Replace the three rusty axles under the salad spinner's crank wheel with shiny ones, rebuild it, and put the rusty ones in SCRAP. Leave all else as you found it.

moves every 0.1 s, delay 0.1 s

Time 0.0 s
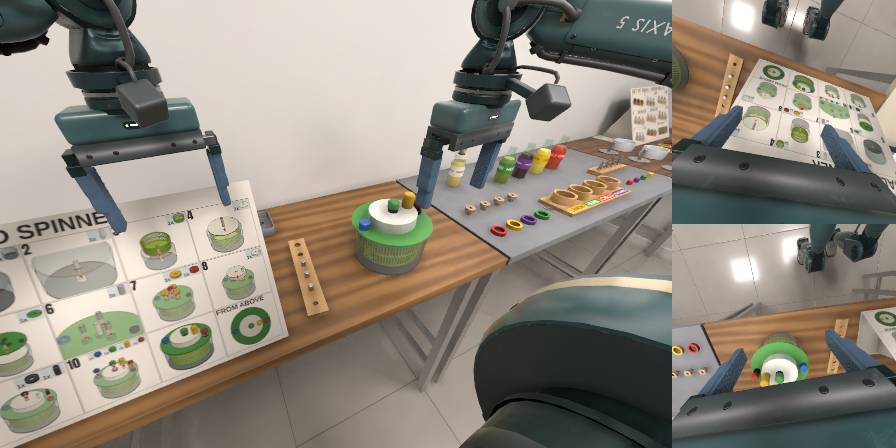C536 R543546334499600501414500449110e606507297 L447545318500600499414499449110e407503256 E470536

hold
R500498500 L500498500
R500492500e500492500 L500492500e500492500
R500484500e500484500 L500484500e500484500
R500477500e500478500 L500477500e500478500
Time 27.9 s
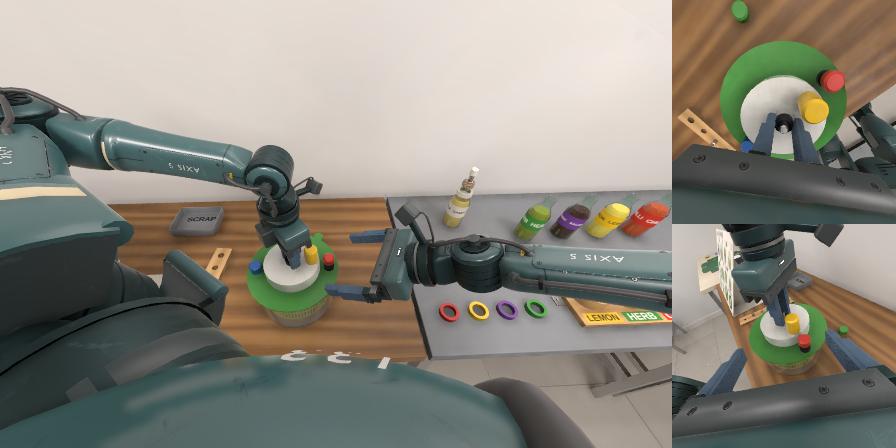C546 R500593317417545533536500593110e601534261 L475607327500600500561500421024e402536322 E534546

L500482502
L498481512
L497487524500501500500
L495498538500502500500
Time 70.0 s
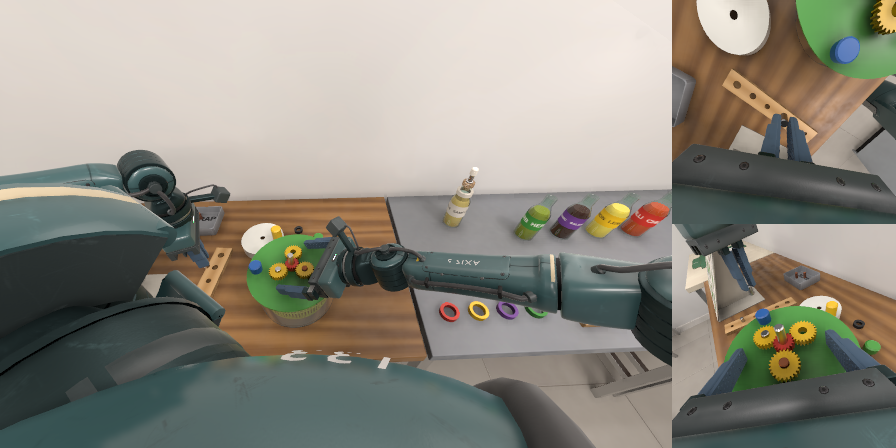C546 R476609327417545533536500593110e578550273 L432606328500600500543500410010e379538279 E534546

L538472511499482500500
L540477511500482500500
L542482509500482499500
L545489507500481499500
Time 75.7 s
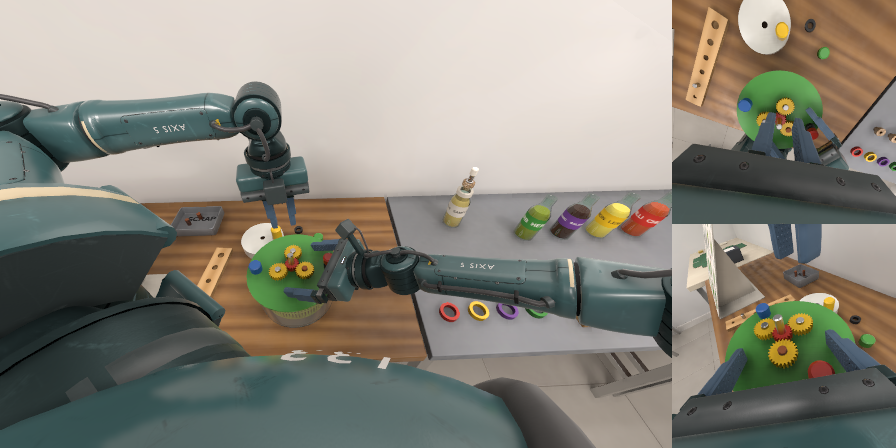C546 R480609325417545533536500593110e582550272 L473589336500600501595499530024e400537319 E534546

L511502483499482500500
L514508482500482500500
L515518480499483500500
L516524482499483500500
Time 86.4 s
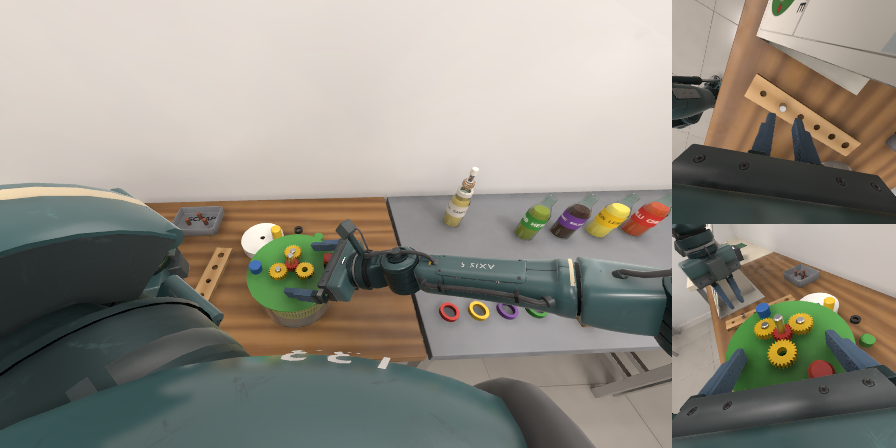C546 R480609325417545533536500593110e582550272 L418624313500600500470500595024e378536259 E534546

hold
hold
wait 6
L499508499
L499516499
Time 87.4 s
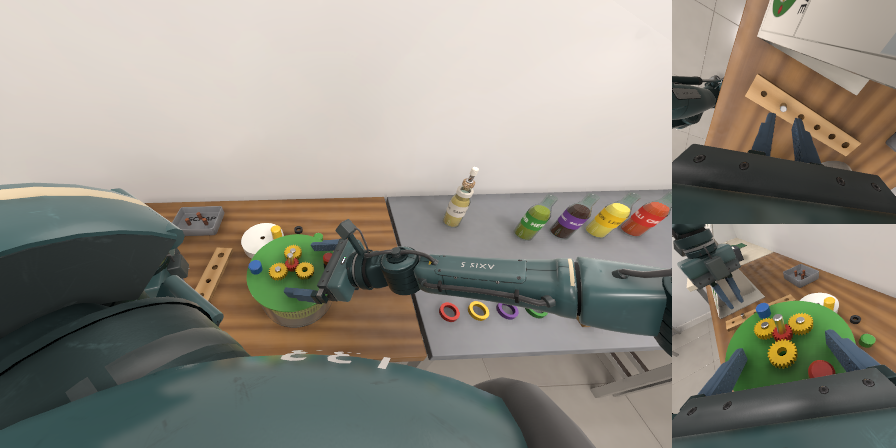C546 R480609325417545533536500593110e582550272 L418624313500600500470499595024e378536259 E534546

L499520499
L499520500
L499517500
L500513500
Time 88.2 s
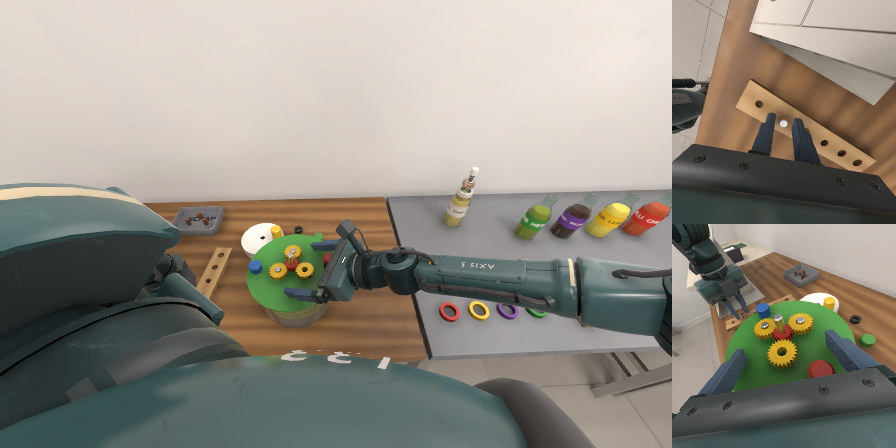C546 R480609325417545533536500593110e582550272 L418634312500600500470499595024e378538264 E534546

hold
hold
hold
hold
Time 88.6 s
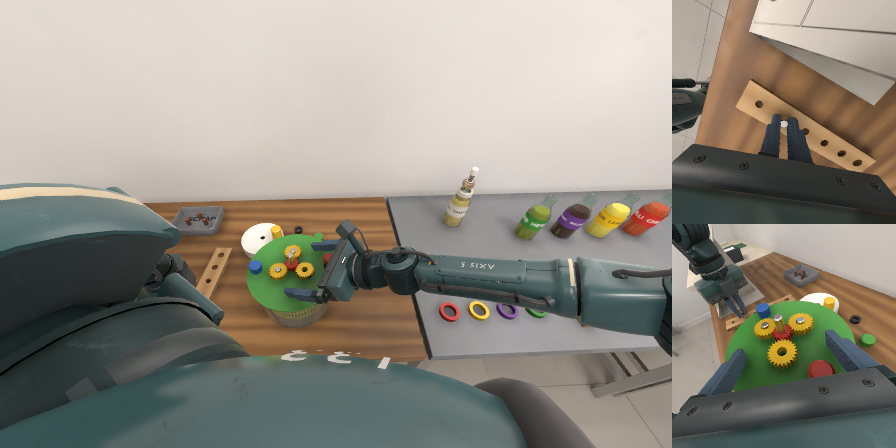C546 R480609325417545533536500593110e582550272 L418634313500600500470499595010e378538264 E534546

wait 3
L500495499
L500487499e499499491
L503479502500502500500
L510472508500507500500
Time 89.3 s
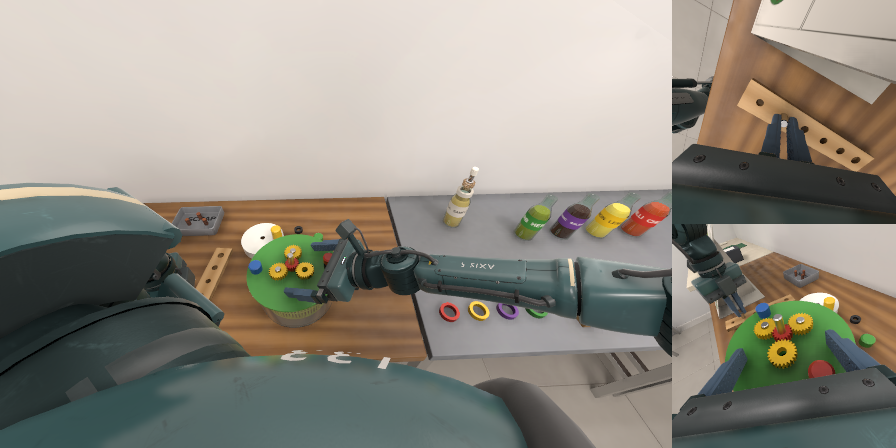C546 R480609325417545533536500593110e582550272 L418631312500600500470500595010e378537261 E534546

L519469514499513500500
L528468520499517500500
L534469524500519500500e502505535
L538469525500519500500e503508541
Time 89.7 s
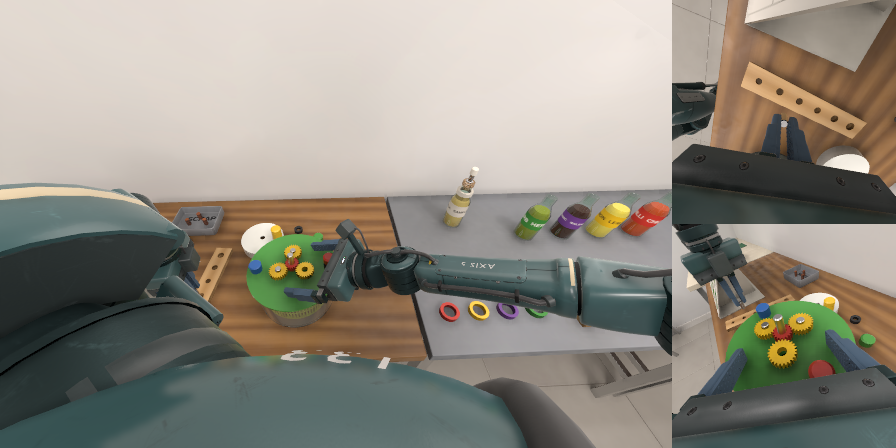C546 R480609325417545533536500593110e582550272 L426618319500600500489500599010e378537271 E534546

L538469524500519500500e506507544
L539469522500519500500e509505546
L541469519500519500500
L542469516500519499500
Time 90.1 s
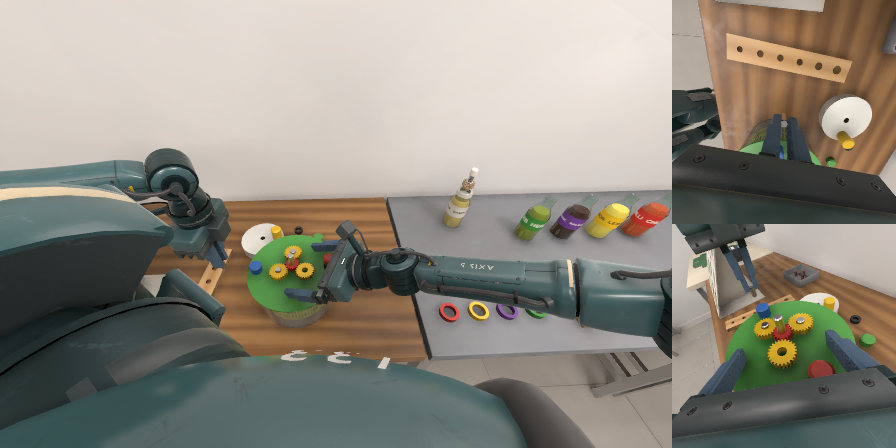C546 R480609325417545533536500593110e582550272 L442605329500600500517500599010e382539290 E534546

L544470512500519499500
L546473506500519500500
L548478498500519500500
L547487490500519500500
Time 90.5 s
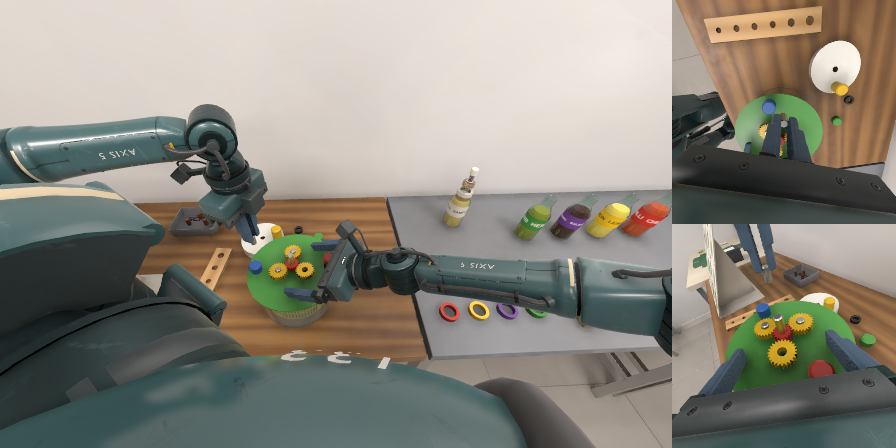C546 R480609325417545533536500593110e582550272 L461593333500600500544500590010e392538311 E534546

L544499483500519499500
L540510480500519499500
L530517481500517500500
L517518488500513500500
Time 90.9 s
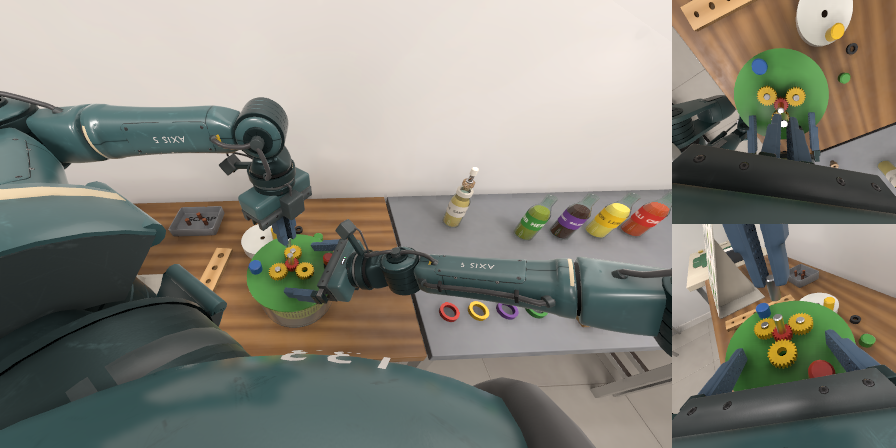C546 R480609325417545533536500593110e582550272 L479594327500600500566500575010e405537325 E534546

L507514494500508499500
hold
L500501499500501500500
hold
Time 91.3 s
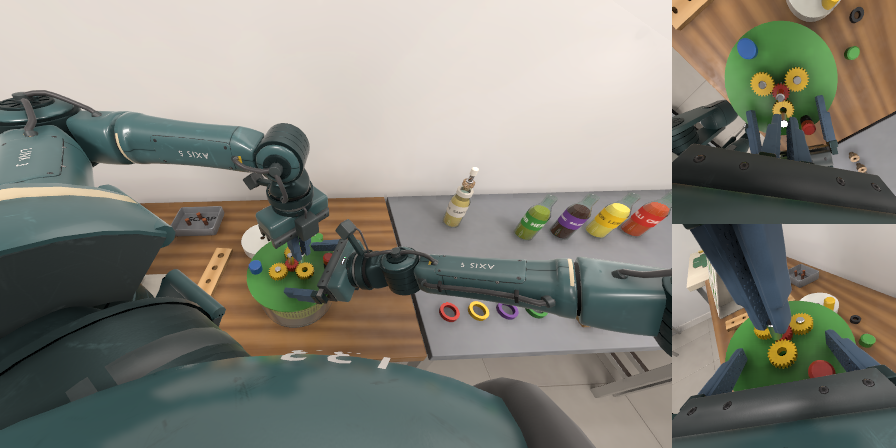C546 R480609325417545533536500593110e582550272 L482598324500600500573500568010e407538326 E534546

hold
hold
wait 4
L501509500
R500501500 L502517499
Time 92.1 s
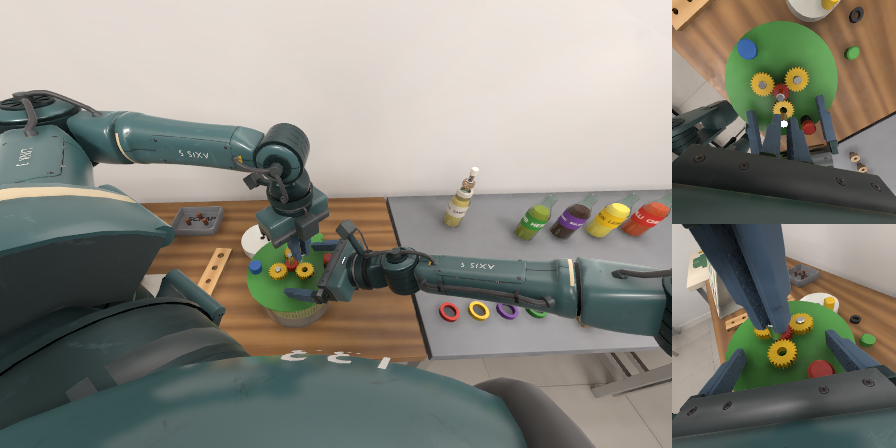C546 R480609325417545533536500593110e582550272 L482598324500600500574500568010e407539326 E534546

L502518499
L501514500
L500512500
L500511501
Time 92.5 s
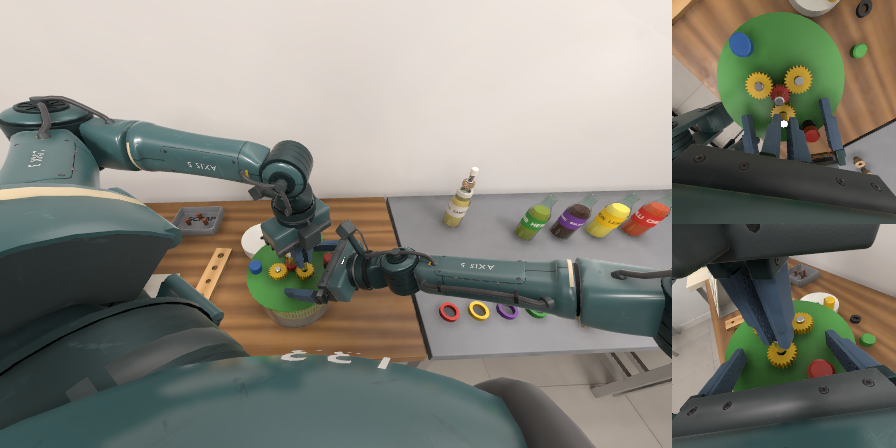C546 R480609325417545533536500593110e582550272 L482605324500600500574500568010e408541327 E534546

R500501500 L500511501
R500503500 L500511501
R500504500 L500511500
R500504500 L500511500e502499502
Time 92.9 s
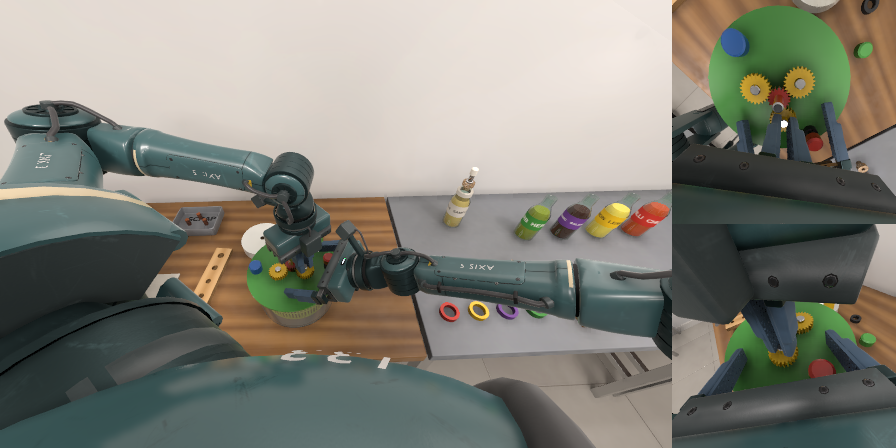C546 R480610325417545533536500593110e582551272 L482609325500600500574500568010e409542328 E534546

L500509500
hold
hold
L500506500
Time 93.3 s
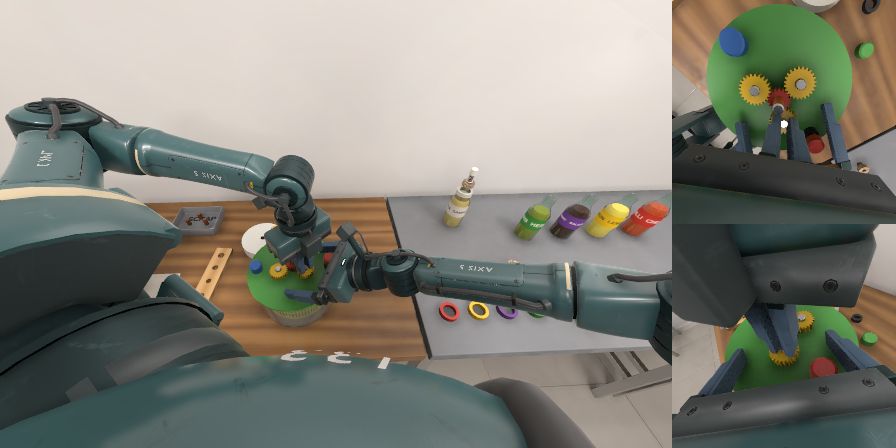C546 R480610325416544532536500593110e582552272 L482610325500600501574500568010e409541328 E534546

R500503501 L500503500
L500501500
L500499500
hold
hold
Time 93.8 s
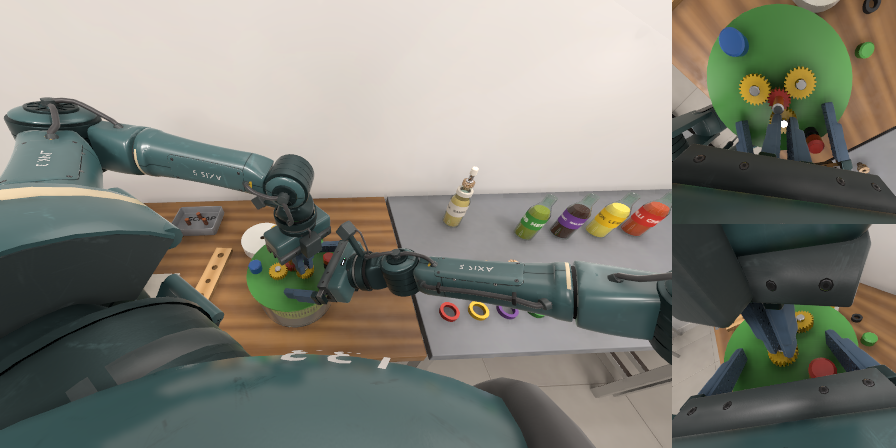C546 R480610325416544532536501593110e582552271 L482609324500600500574500568010e409541328 E534546

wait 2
R500494500 L500499500500500500515
R502485500 L500500500
R509477497
R520477492 L500499500500500500519
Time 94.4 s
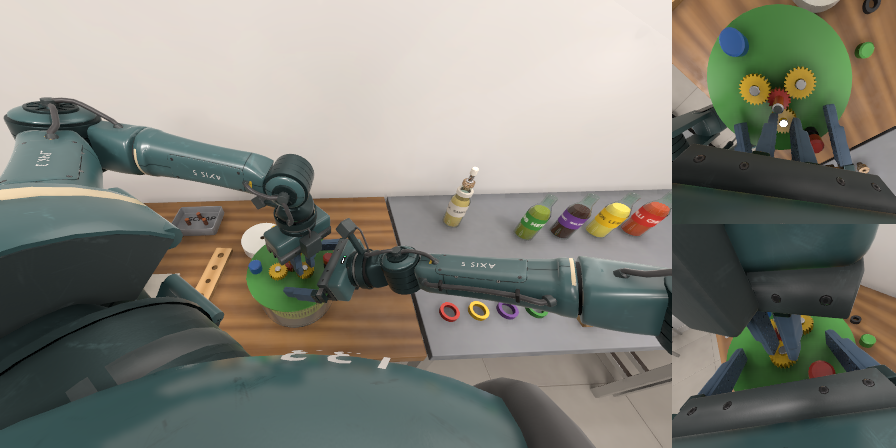C546 R480606325417545532536500593110e584546271 L482609324500600500574500568025e409541328 E534546

R532477488 L500488500
R540477484 L500477501500502500500
R543477482 L498469505500509500500
R544477482 L495467510500515500500
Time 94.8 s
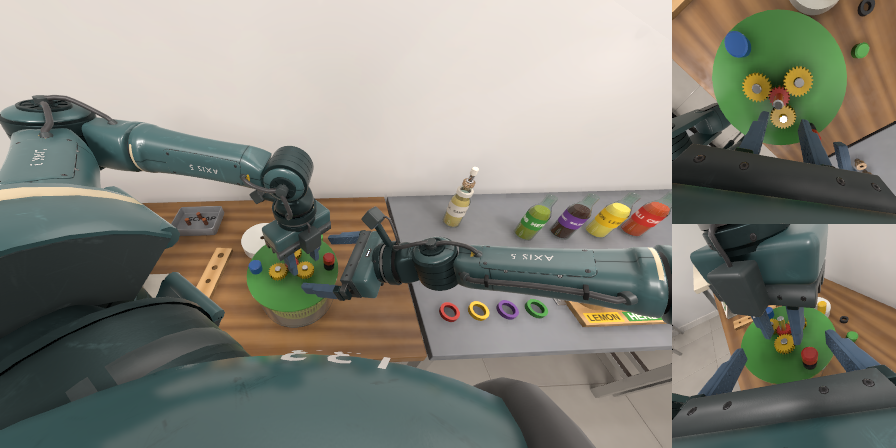C546 R494596320417545533537499593110e598537263 L482603325500600500575500566042e408539327 E534546

R544477482499500501500 L490472519500519500500
R542478483 L487481526500519500500
R533483486 L484492531500519500500
R523488491e513486481 L481502534501519500500
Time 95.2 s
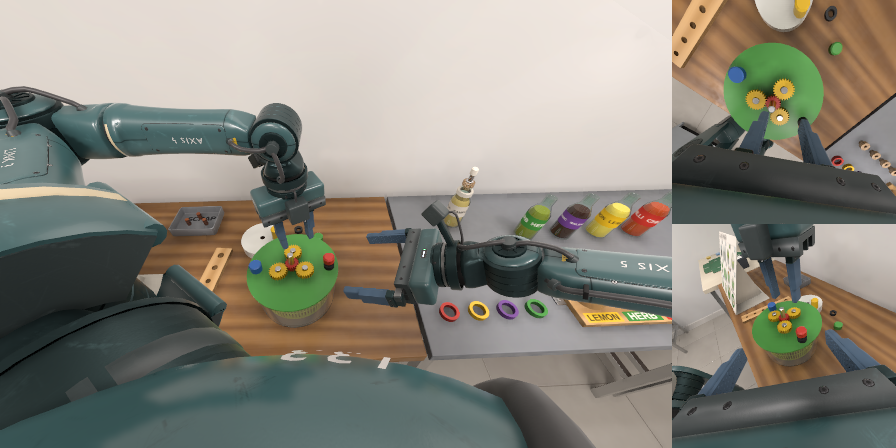C546 R512587313417544533537500593110e611529250 L478593333500600500590500544042e403537323 E534546

R512494496 L479512535501519500500
L479518533501520500500
L480522532500520501500
R500501500 L481523531501519501500
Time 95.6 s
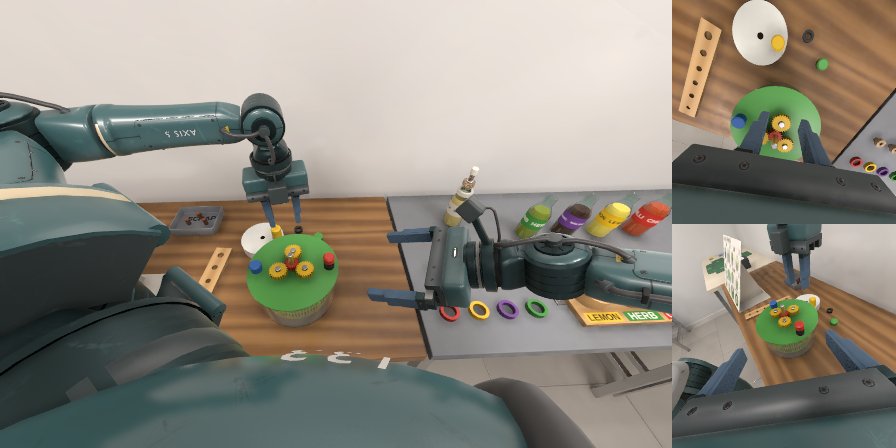C546 R517584311417545533536500593110e612527248 L469598347501600500598499517042e400538319 E534546

L482525530501519500500
L481526529501519500500
L482526527501520500500
L484525525501519500500
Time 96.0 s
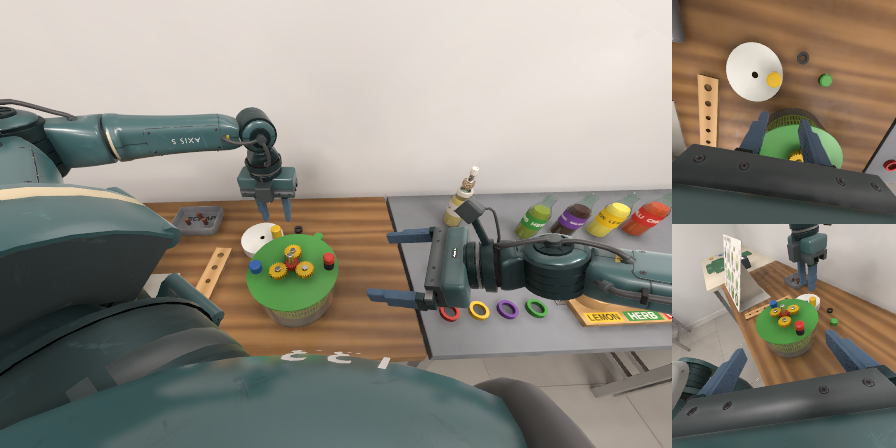C546 R517585311417545532536500593110e612527248 L461608359500600500600500490042e400540319 E534546

L488521519500515500500
L493515512500511500500
L497507505
L499502502501502500500
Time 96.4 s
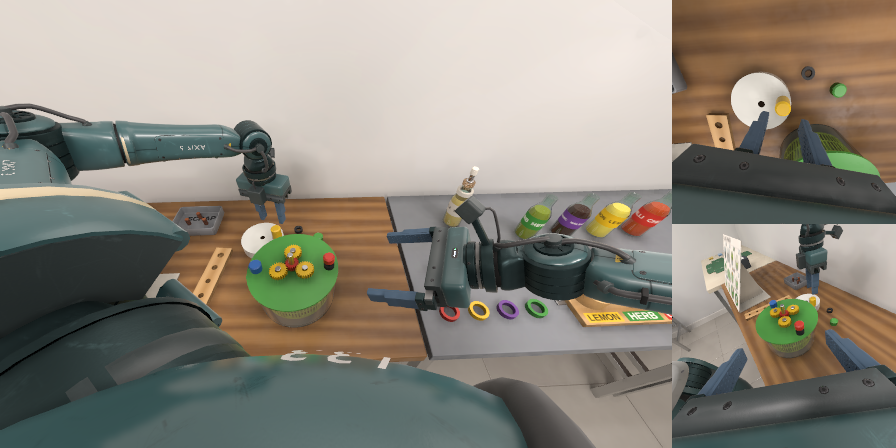C546 R517585311417545533536500593110e612527248 L457616366500600499596500470042e401541321 E534546

hold
hold
hold
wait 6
L500509500
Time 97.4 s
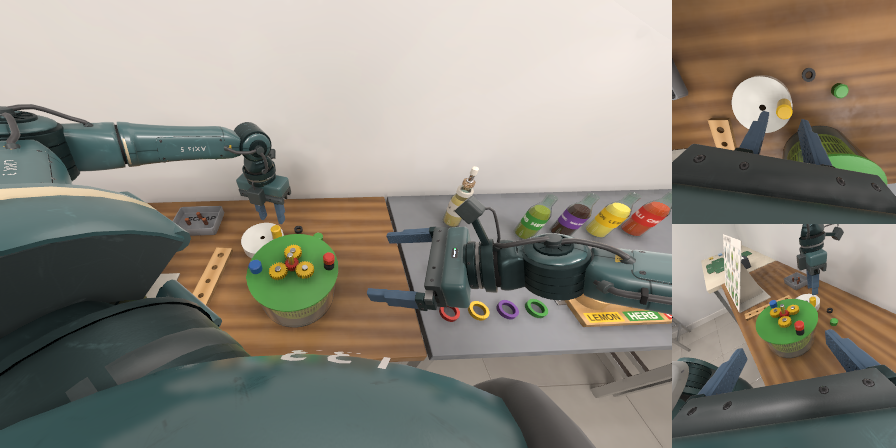C546 R516585311417545532536500593110e612527248 L457616366500600500595500470042e401541321 E534546

L501519500
L501527499e506503506
L501527500e508503507
L500522500e507503506
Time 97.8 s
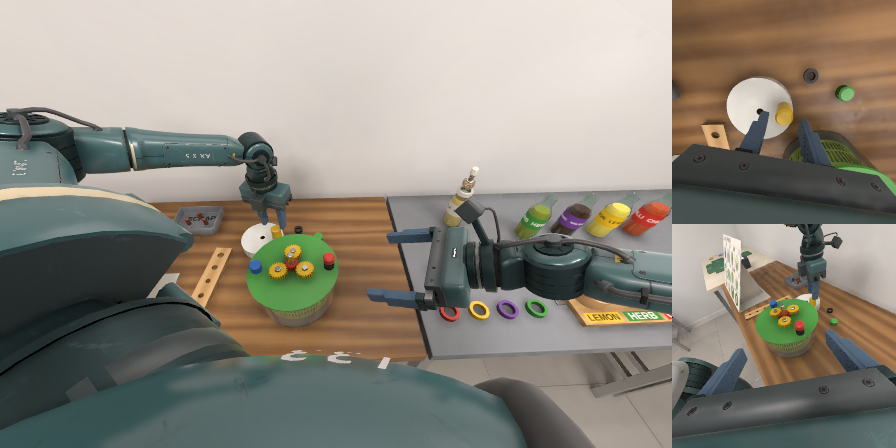C546 R516585311417545532536500593110e612527248 L457624366500600500595500470042e403542323 E534546

L500516500
L500508500
L500503500
L500500500
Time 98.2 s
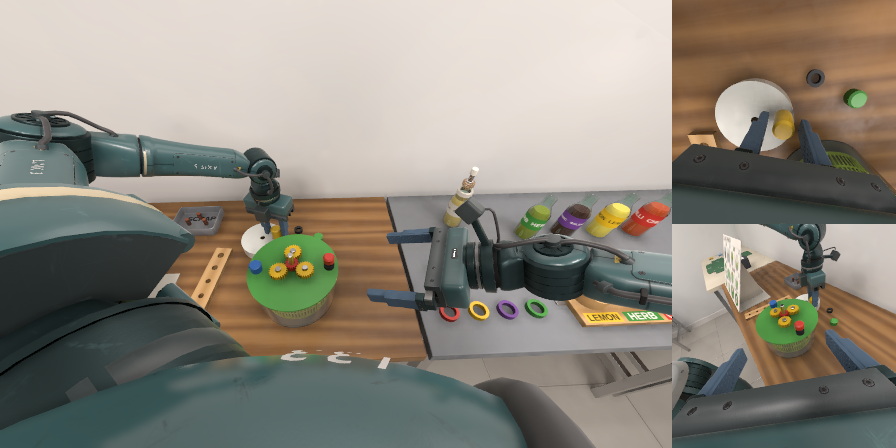C546 R517585311417545533536500593110e612527248 L457630366500600500595500470042e404543324 E534546

L500500500500500500460
L500500500500500500460
L500500500500500500460
hold
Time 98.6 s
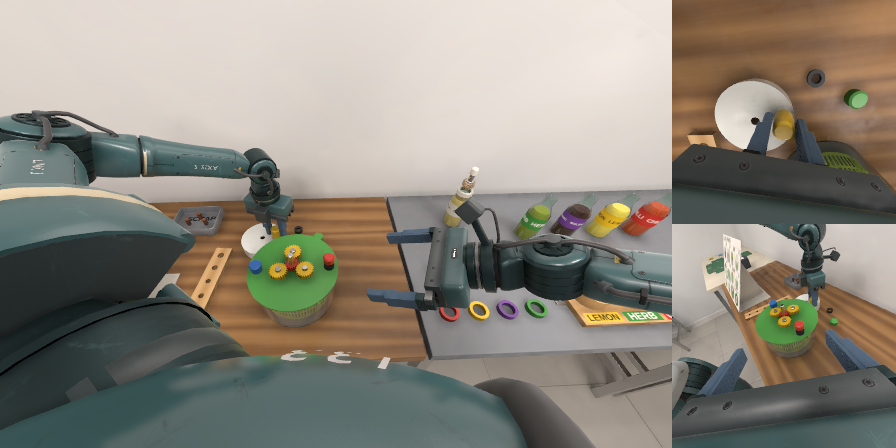C546 R516585311417545532536500593110e612527248 L457630366500600500595500470026e404543324 E534546

hold
hold
L500498500
L500490500
L500479500
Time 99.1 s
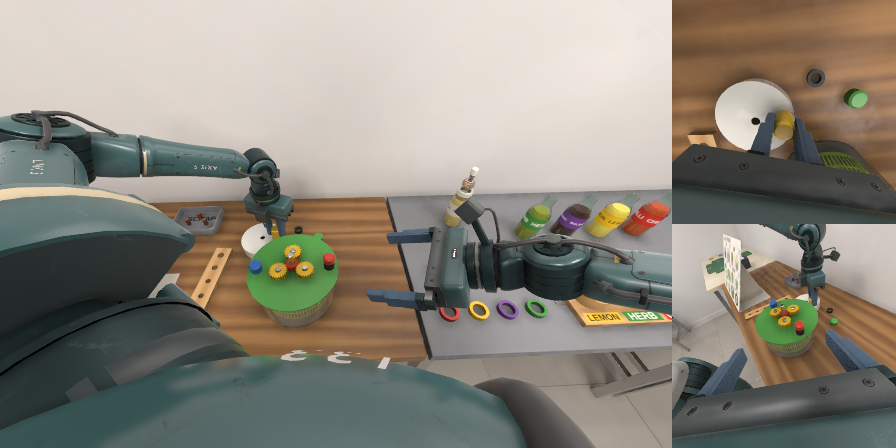C546 R516585311417545532536500593110e612527248 L457629366500600500595500470026e404543323 E534546

L501466497500503500500
L504457494500506500500
L506452490500509501500
L510452486500511501500
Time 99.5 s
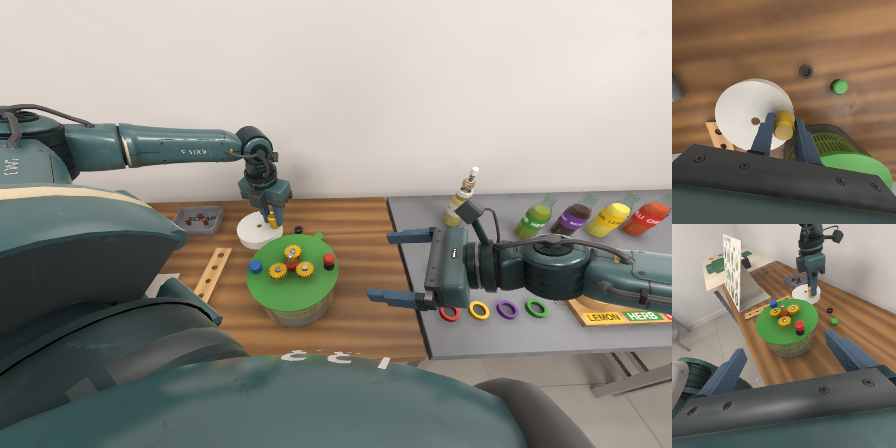C546 R517585311417545532536500593110e612527248 L458613364500600501593500463026e400540320 E534546

L514455481500511500500
L519459476499509500500
L523466470499504500500
L526473465499498500500
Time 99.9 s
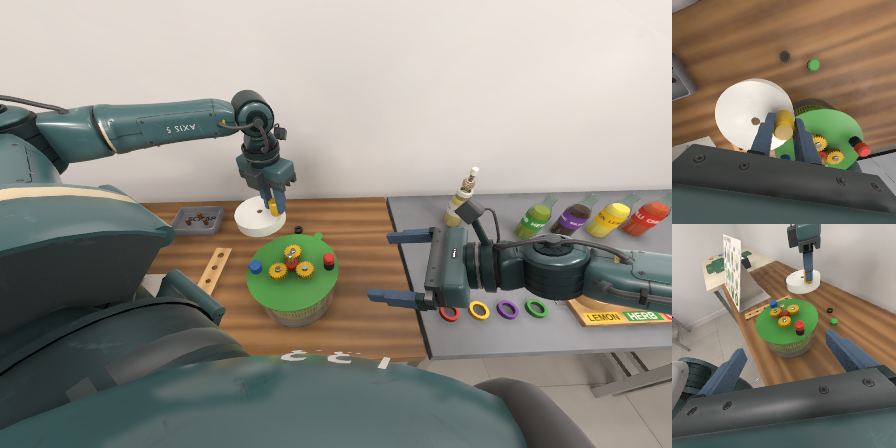C546 R517585311417545532536500593110e612527248 L466595354500600500588500452026e400538319 E534546

L528480462500493500500
Re500501500 L530486460500490500500e513494512
L530491459499489500500
L529495461499490500500
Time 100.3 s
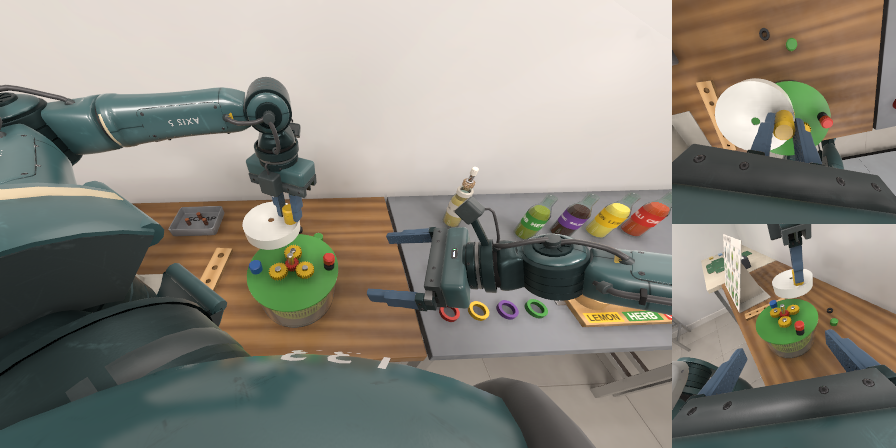C546 R516585311417545532536500593110e612527248 L478589338500600501593500464026e404536324 E534546

L523501468499493500500
L515504478500496500500
L507504489
hold
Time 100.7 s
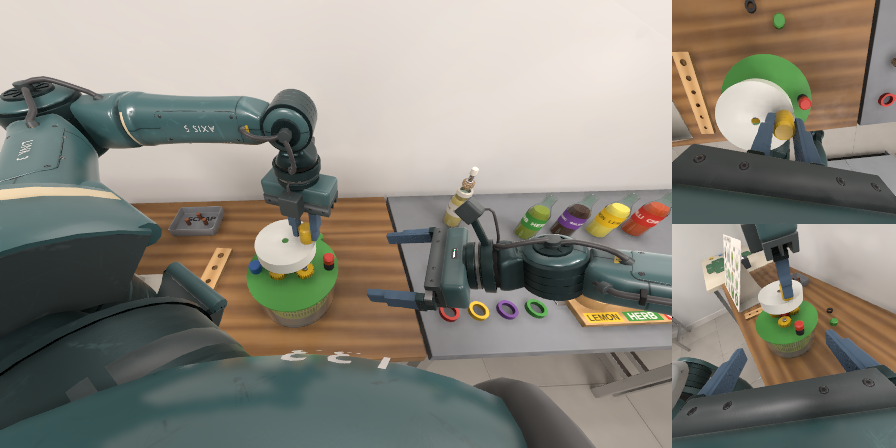C546 R516585311417545532536500593110e612527248 L485590328500600501595500470026e410536329 E534546

L500500500499500500500
hold
hold
hold
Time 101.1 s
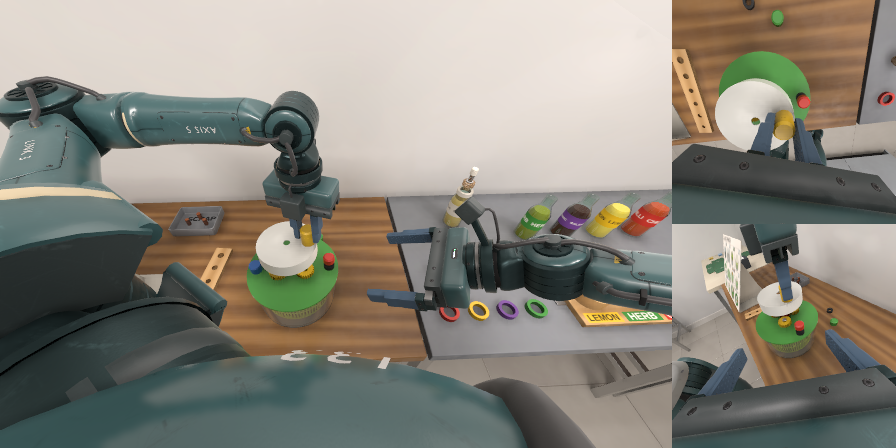C546 R517585311417545532536500593110e612527248 L485590328500600500595500470026e410536329 E534546

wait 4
L501510500
L502520499
L502521499
L501516499
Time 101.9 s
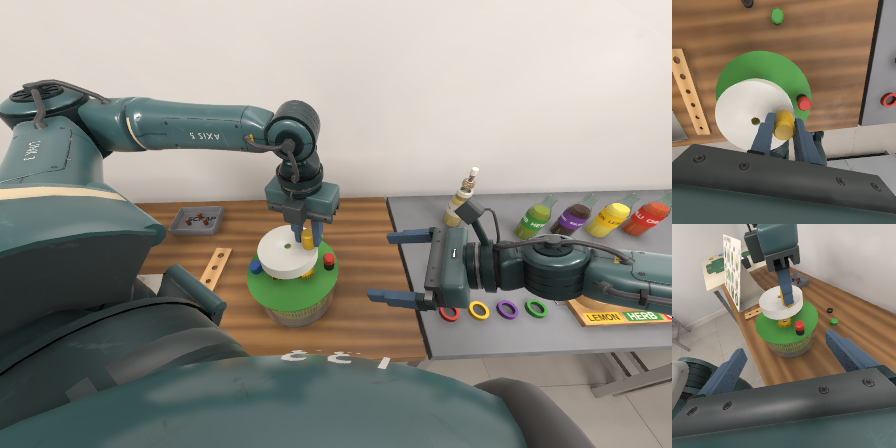C546 R517585311417545532536500593110e612527248 L486595328500600500595500470026e411537329 E534546

L501514500
L500514500
L500515500
L500515500
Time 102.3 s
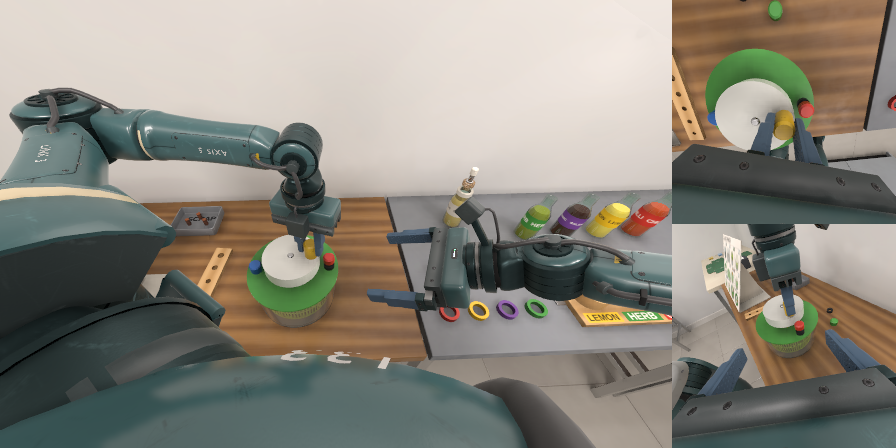C546 R517585311417545532536500593110e612527248 L486601328500600500595500470026e411539329 E534546

L500510500
hold
hold
hold
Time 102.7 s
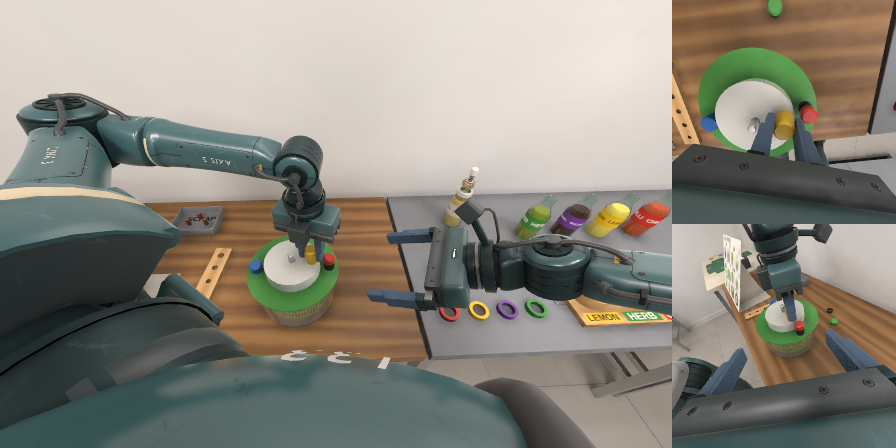C546 R517585311417545533536500593110e612527248 L486604328500600500595500470026e412540330 E534546

L500501500500500500516
L500500500
hold
L500498500
L500489500e499494500
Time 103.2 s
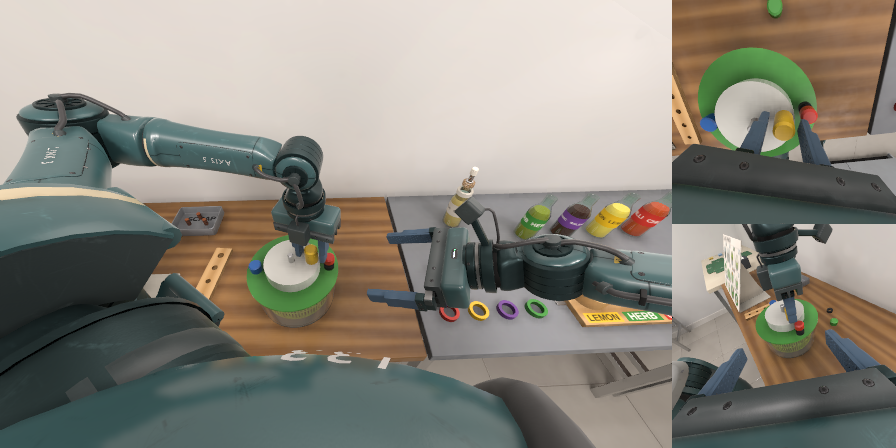C546 R516585311417545532536500593110e612527248 L486604328500600500595500470042e412540330 E534546

L499480502500501500500e498492500
L496479514500505500500e494492495
L492486529500509500500
L489497541500513500500
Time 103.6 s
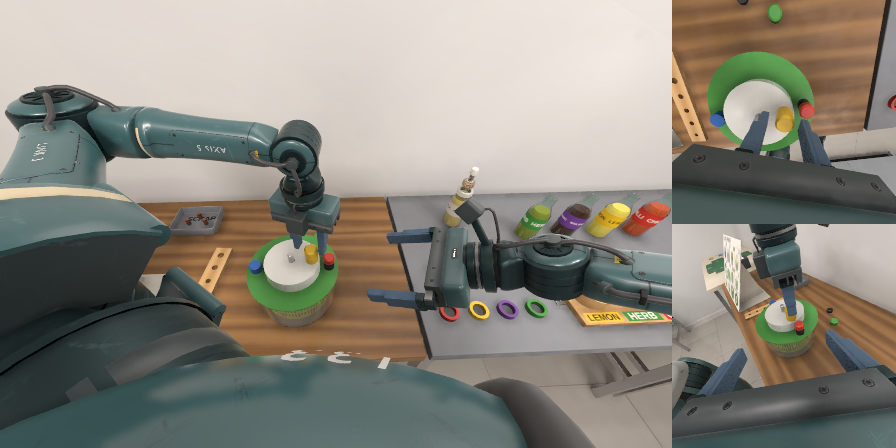C546 R516585311417545532536500593110e612527248 L485597332500600500594500466042e410537328 E534546

L487508546500515500500
L486516547500516500500
L487521546501516500500
L488527543501515500500
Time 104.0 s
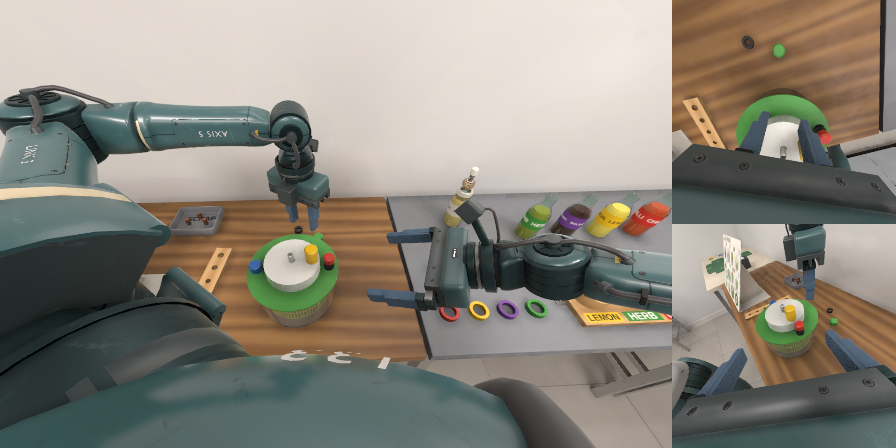C546 R517585311417545533536500593110e612527248 L479601351500600499585499447042e409539328 E534546

L488531539501513500500
L488535536501512500500
L488537534501511500500
L488539533501511500500e513508508
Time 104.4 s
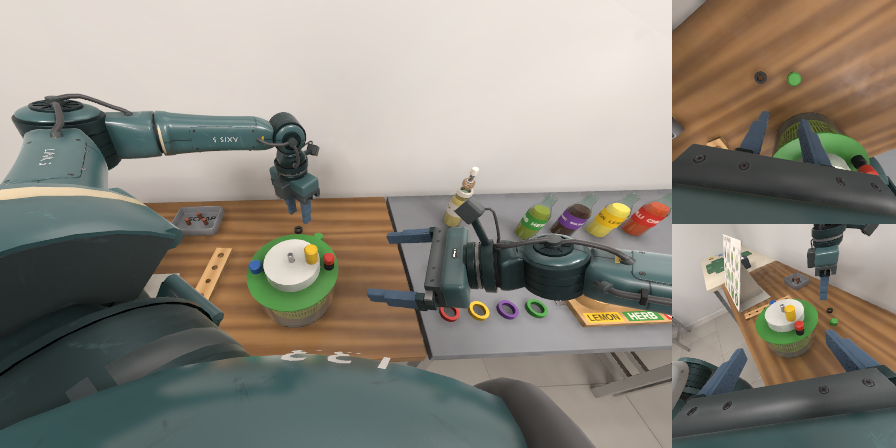C546 R517585311417545533536500593110e612527248 L474614367500600500573500432042e412542330 E534546

L489537530501510500500e514508508
L492530523501509500500e513508507
L495522513501508500500
L498512506
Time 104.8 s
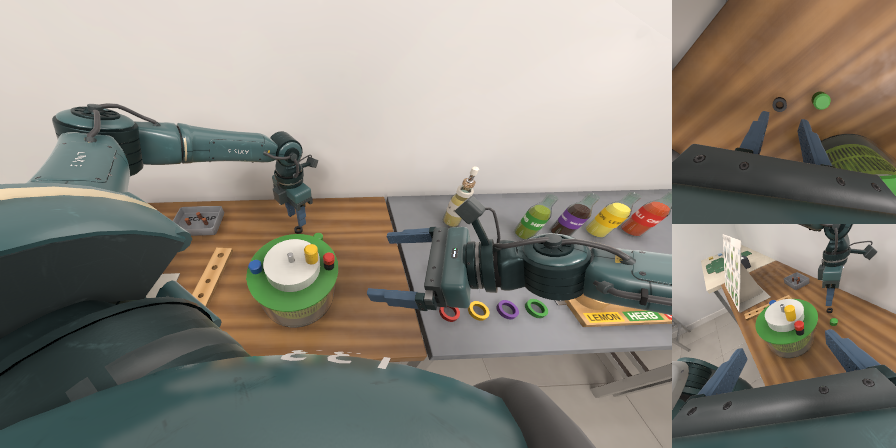C546 R516585311417545533536500593110e612527247 L469628378500600500563500422042e417545333 E534546

hold
L500500500500500500500
L500499500
hold
hold
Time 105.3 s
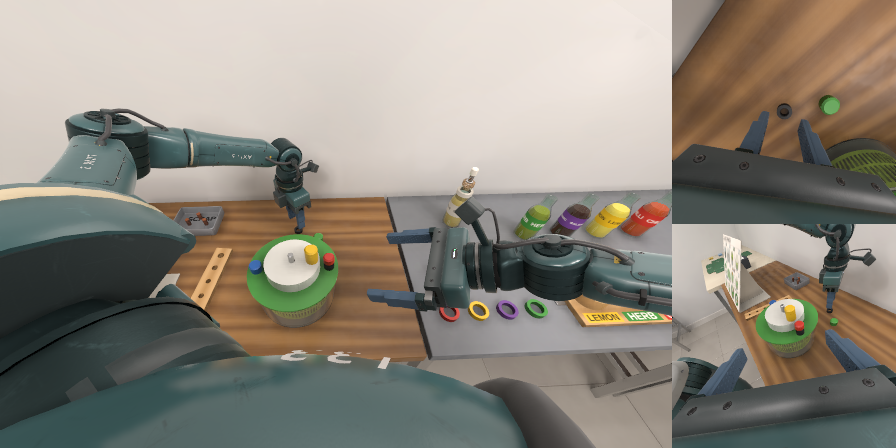C546 R516585311417545532536500593110e612527248 L469630378500600500561500421042e418546333 E534546

hold
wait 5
L500511500
L501522499
L501525499
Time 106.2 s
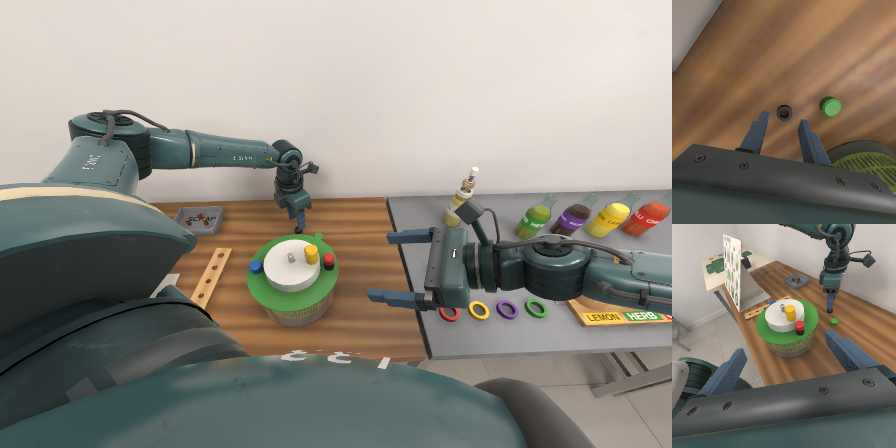C546 R517585311417545533536500593110e612527248 L469635378500600500561500421042e419547333 E534546

L501519500
L500511500
hold
hold
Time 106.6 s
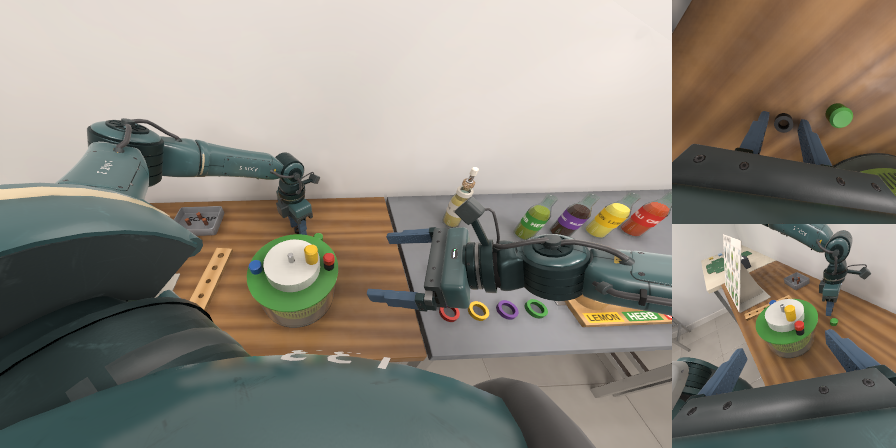C546 R517585311417545532536500593110e612527248 L469640378500600500561500421042e421550334 E534546

L500500500500500500460
L500500500500500500460
L500500500500500500460
hold
hold
